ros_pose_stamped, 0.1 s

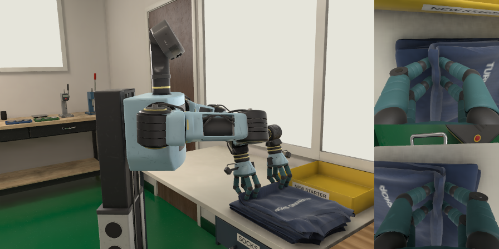R 356 100 73, 16 -21 -96, -60 76 -27, 3, tips 19 -5 130, 19 15 130, -19 10 132, -19 -10 131. L 504 214 74, 16 -21 -97, 60 -76 26, 3, tips 19 8 130, 19 -11 131, -19 -9 132, -19 10 131. Base. Camera 221 -977 532, -8 98 -16, 100 8 -3
right_pose: {position: {x: 0.3563, y: 0.0997, z: 0.0730}, orientation: {x: -0.324, y: 0.937, z: -0.127, w: 0.043}}
right_gripper: {position: 0.0033}
right_thumb: {thumb_x: 0.0188, thumb_y: -0.0047, thumb_z: 0.1300}
right_index: {index_x: 0.0186, index_y: 0.0148, index_z: 0.1297}
right_middle: {middle_x: -0.0186, middle_y: 0.0097, middle_z: 0.1316}
right_ring: {ring_x: -0.0186, ring_y: -0.0105, ring_z: 0.1312}
left_pose: {position: {x: 0.5039, y: 0.2139, z: 0.0736}, orientation: {x: 0.936, y: 0.326, z: 0.041, w: 0.124}}
left_gripper: {position: 0.0033}
left_thumb: {thumb_x: 0.0186, thumb_y: 0.0080, thumb_z: 0.1305}
left_index: {index_x: 0.0186, index_y: -0.0115, index_z: 0.1311}
left_middle: {middle_x: -0.0186, middle_y: -0.0093, middle_z: 0.1316}
left_ring: {ring_x: -0.0186, ring_y: 0.0100, ring_z: 0.1312}
base: {forward: 0.0000, left: 0.0000, turn_left: 0.000}

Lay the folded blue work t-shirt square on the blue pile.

right_pose: {position: {x: 0.3563, y: 0.0996, z: 0.0730}, orientation: {x: -0.324, y: 0.937, z: -0.126, w: 0.043}}
right_gripper: {position: 0.0000}
right_thumb: {thumb_x: 0.0189, thumb_y: 0.0099, thumb_z: 0.1222}
right_index: {index_x: 0.0186, index_y: -0.0055, index_z: 0.1204}
right_middle: {middle_x: -0.0186, middle_y: -0.0167, middle_z: 0.1172}
right_ring: {ring_x: -0.0186, ring_y: 0.0141, ring_z: 0.1174}
left_pose: {position: {x: 0.5039, y: 0.2138, z: 0.0736}, orientation: {x: 0.936, y: 0.326, z: 0.041, w: 0.124}}
left_gripper: {position: 0.0000}
left_thumb: {thumb_x: 0.0187, thumb_y: -0.0081, thumb_z: 0.1223}
left_index: {index_x: 0.0186, index_y: 0.0141, index_z: 0.1174}
left_middle: {middle_x: -0.0186, middle_y: 0.0158, middle_z: 0.1172}
left_ring: {ring_x: -0.0186, ring_y: -0.0145, ring_z: 0.1175}
base: {forward: -0.0078, left: 0.0087, turn_left: -0.002}
